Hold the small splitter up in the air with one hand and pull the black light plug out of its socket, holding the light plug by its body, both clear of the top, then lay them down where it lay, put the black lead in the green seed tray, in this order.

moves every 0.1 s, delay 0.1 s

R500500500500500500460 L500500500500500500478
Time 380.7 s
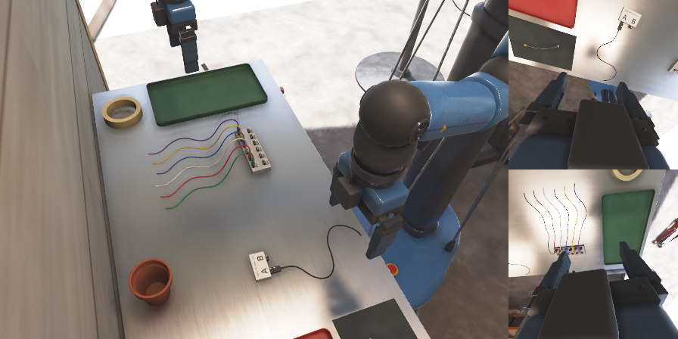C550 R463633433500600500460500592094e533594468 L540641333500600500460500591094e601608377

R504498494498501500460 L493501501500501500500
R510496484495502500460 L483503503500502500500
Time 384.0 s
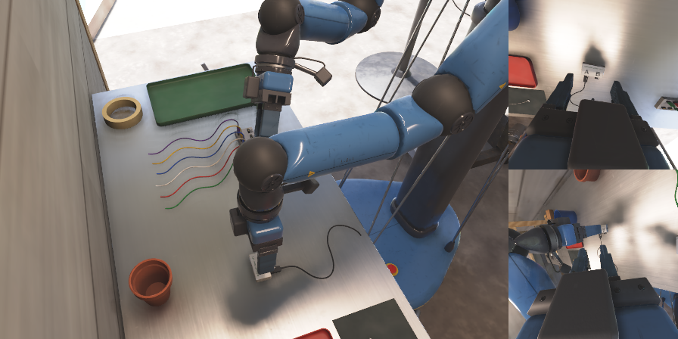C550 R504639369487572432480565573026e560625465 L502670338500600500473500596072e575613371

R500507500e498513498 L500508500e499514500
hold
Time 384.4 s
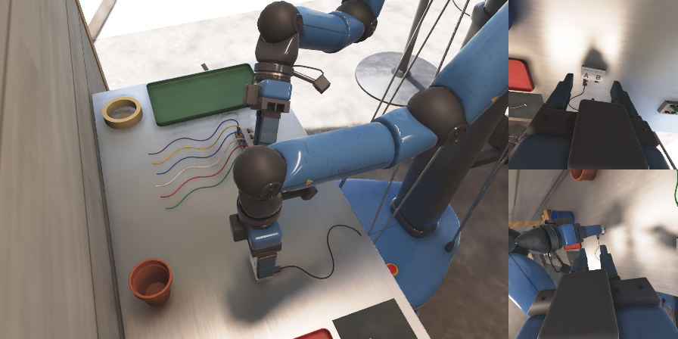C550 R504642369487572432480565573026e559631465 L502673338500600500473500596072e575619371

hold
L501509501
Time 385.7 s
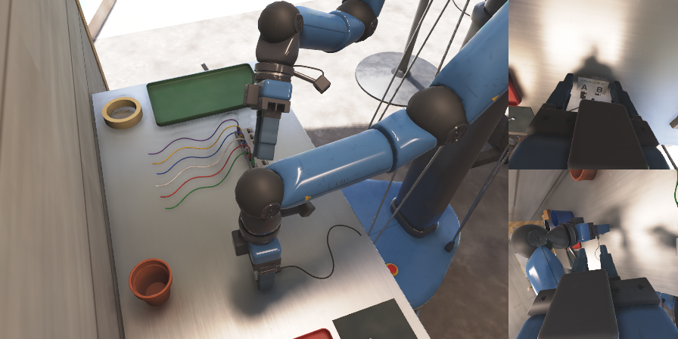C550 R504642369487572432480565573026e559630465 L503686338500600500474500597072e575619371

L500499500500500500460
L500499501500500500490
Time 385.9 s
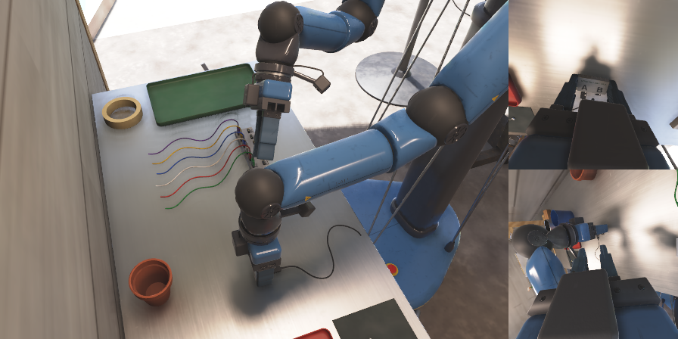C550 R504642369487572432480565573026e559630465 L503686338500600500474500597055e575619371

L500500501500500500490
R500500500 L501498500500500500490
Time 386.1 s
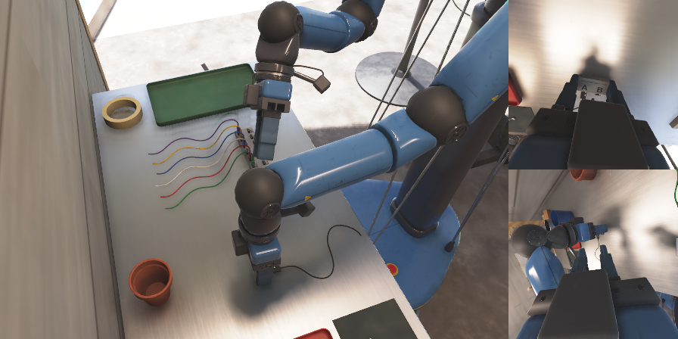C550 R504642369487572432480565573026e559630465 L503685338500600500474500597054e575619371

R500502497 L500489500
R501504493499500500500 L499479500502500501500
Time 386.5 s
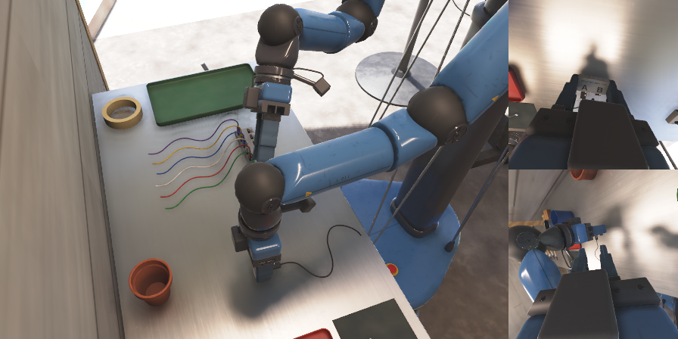C550 R504643367487572432480565573026e559630464 L502681338499600501474499597054e575619371

R501509485 L494481502515500503500
R501511483498501500500 L493485503517500504500
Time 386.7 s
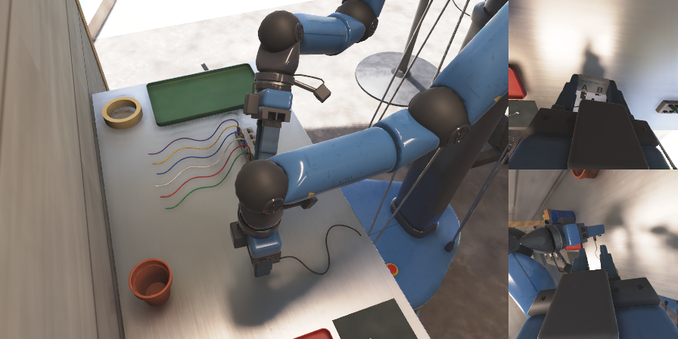C550 R504644364487571431480566572026e559630463 L501676339497599510474490596054e575618368

R501511482 L492486503517500505500
R502511481498501501500 L493485503517500505500
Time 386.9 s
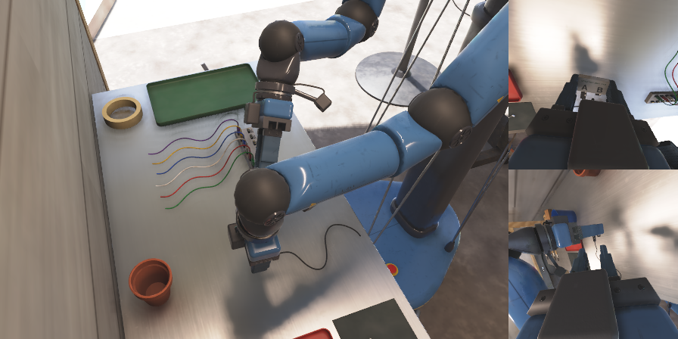C550 R504647360486570430480567572026e559629462 L500672339494597522474477594054e573615365

R501510481497501501500 L493484503517500504500
R501510483 L493484502517500504500
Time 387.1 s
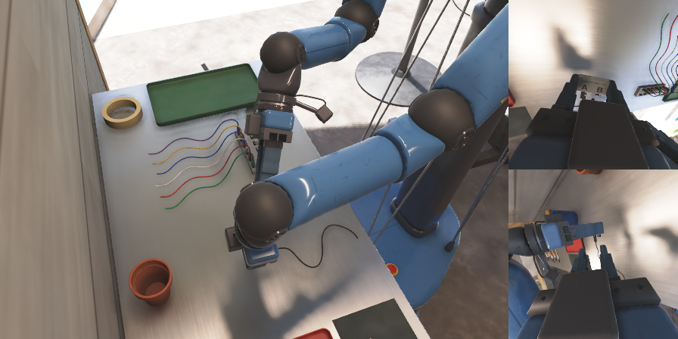C550 R505649356486569430481568571026e559629460 L498669340491593534476464590054e572613361

R501508485498501500500 L493485502516500505500
R501507487 L493485503516500505500
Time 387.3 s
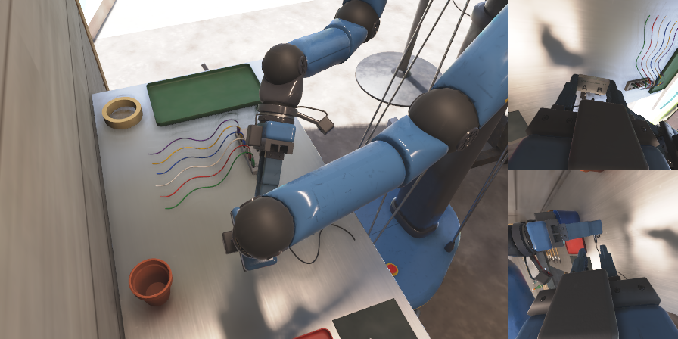C550 R505652352485568429481569570026e558628459 L496666340488588546477452585054e570609357

R501507490499500500500 L494485502515500504500
R501505492499500500500 L495487501512500503500
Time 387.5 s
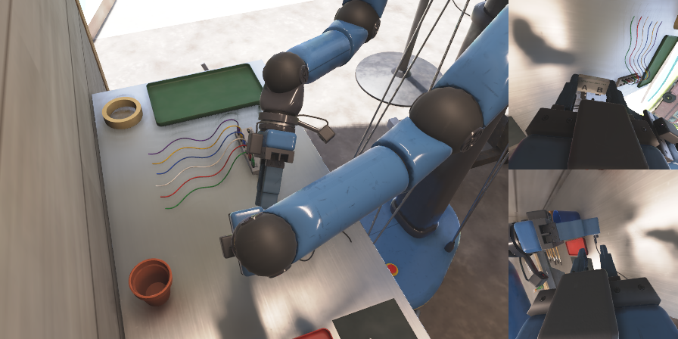C550 R505654349485568428481570569026e558627457 L495663341485581556479441578054e569605354

R501503494 L497491501509500502500
R500502496499500500500 L498494501506500502500
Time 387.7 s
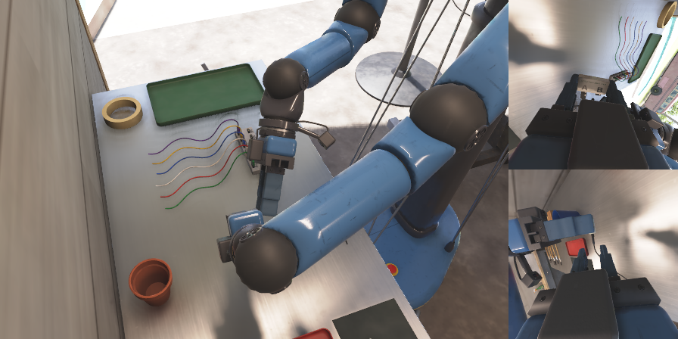C550 R505655347485567427481570569026e558627456 L494660341483575564481434572054e567601350

L499496501
hold
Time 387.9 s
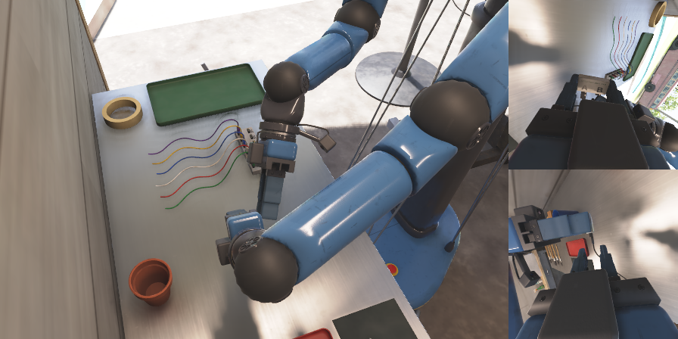C550 R505655346485567427481571568026e558626455 L493658341482571568482430569054e566599349

hold
hold
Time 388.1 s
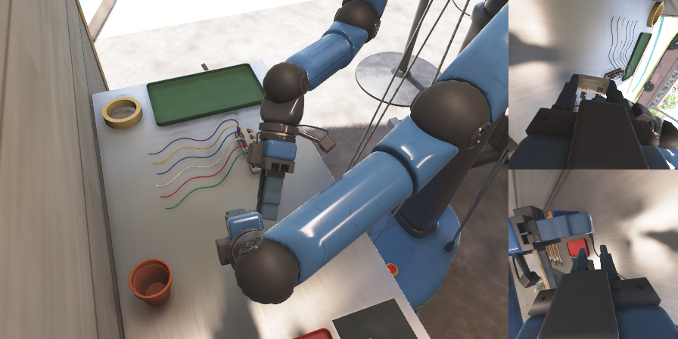C550 R505655346485566427481571568026e558626455 L493658341482571568482430569054e566599349

hold
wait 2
R499505495500501500500
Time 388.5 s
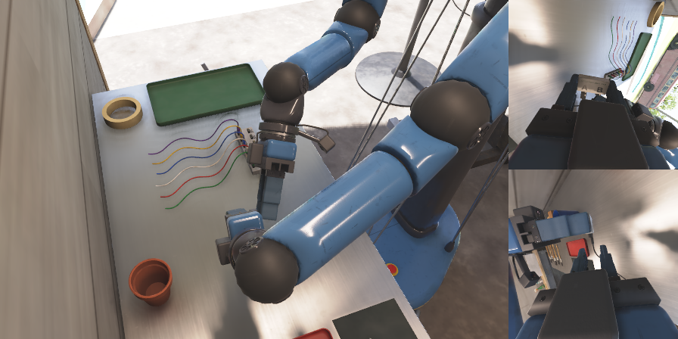C550 R505655346485566427481571568026e558626456 L493658341482571568482430569054e566599349

R498509489
R497511486500501500500
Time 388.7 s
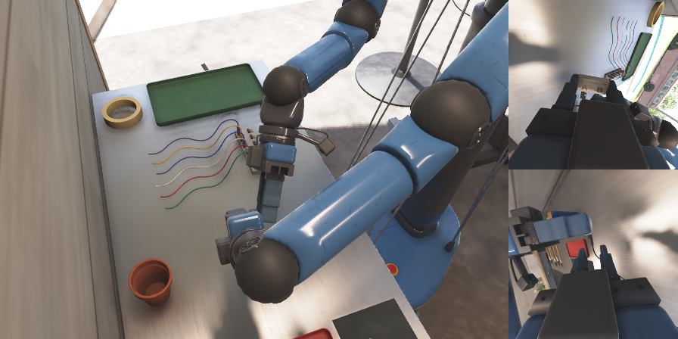C550 R505657345484566427482571568026e558626455 L493658342482571568482430569054e566599349

R497511487
R498509490501501500500
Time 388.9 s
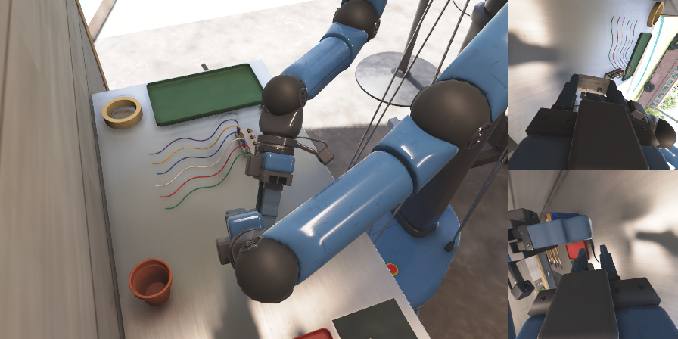C550 R504660342484567427482571569026e557624452 L493658341482571568482430569054e566599349

R499505493
R500503497
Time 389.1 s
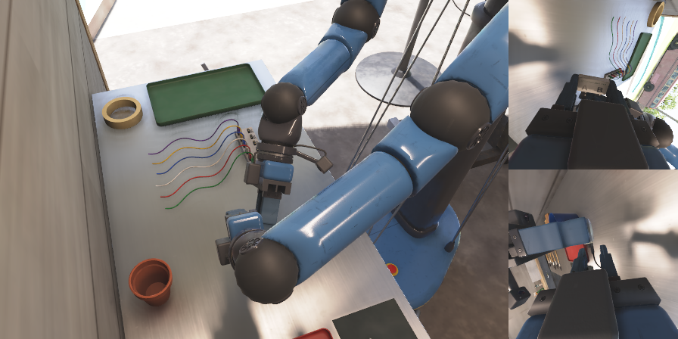C550 R503661339483567428483570569026e556623450 L493658341482571568482430569054e566599349

hold
hold
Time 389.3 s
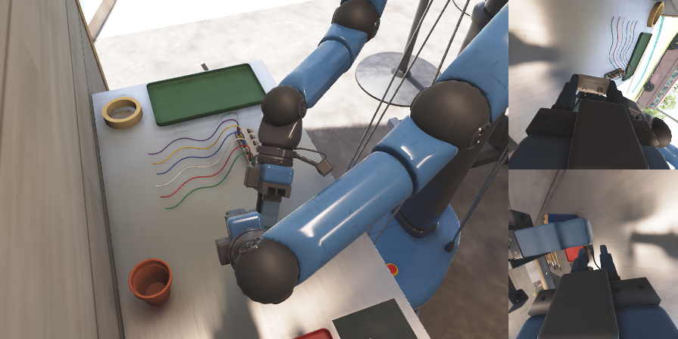C550 R504662339483567428483570569026e555622449 L493658341482571568482430569054e566599349

R500499500500500500474
hold
hold
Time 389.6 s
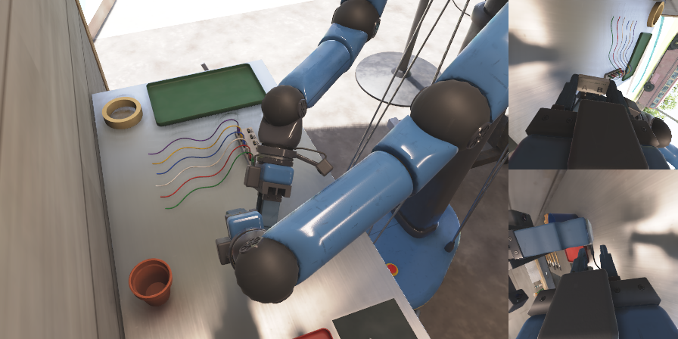C550 R503662339483567428483570569026e555622449 L493658341482571568482430569054e566599349

hold
hold
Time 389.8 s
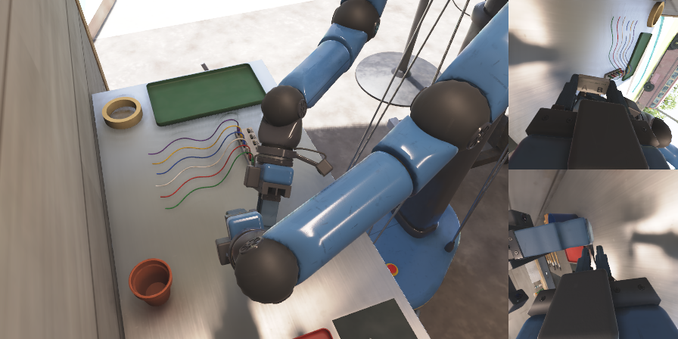C550 R503662339483567428483570569006e555622449 L493658341482571568482430569054e566599349

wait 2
R502500501
R504500501
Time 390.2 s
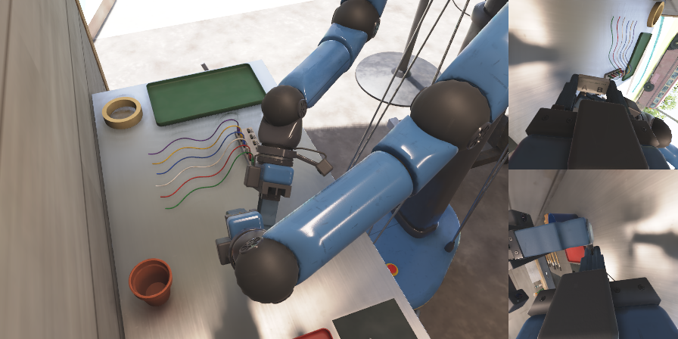C550 R503662339483567428483570569004e555622449 L493658341482571568482430569054e566599349

R507499502
R509499502
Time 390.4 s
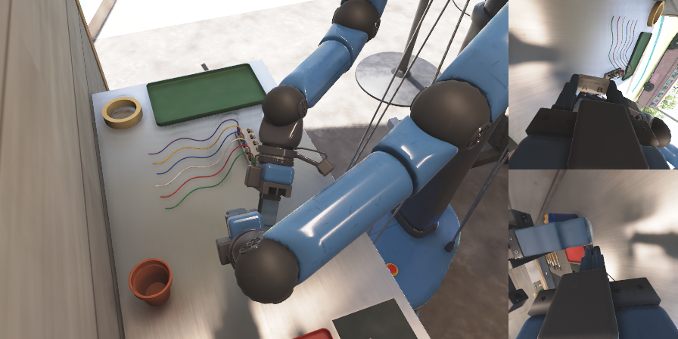C550 R504662339483567428483570569004e556623450 L493658342482571568482429568054e566599349

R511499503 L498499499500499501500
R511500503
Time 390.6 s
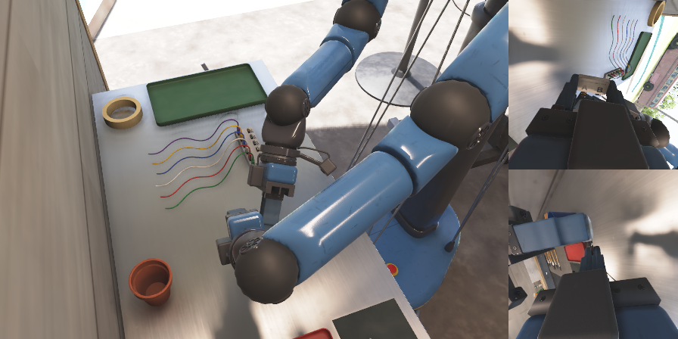C550 R506662339483567428483570569004e557623450 L493658341482571568482430569054e566599349

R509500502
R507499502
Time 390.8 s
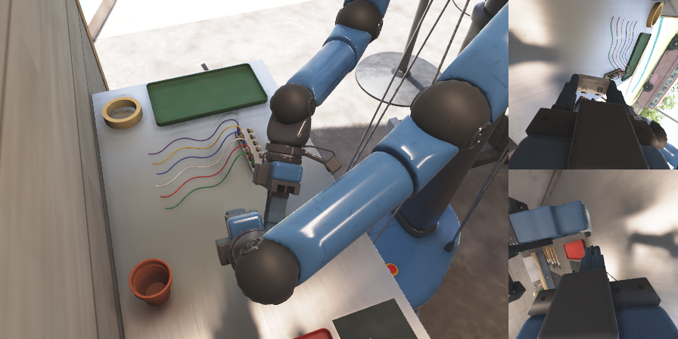C550 R508662340483567428483570569004e558624452 L493658341481571568481429568054e566599349

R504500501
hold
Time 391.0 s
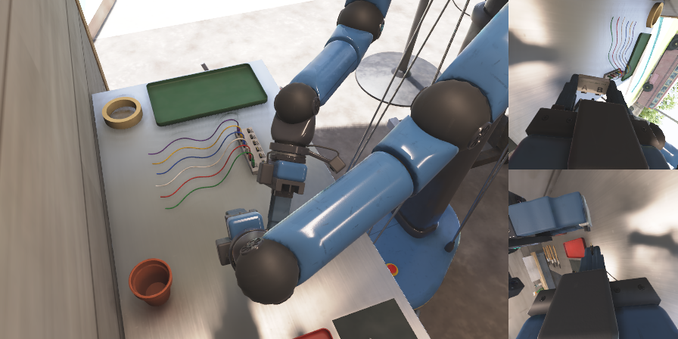C550 R509662340483567428483570569004e559625452 L493658341481571568481429568054e566599349

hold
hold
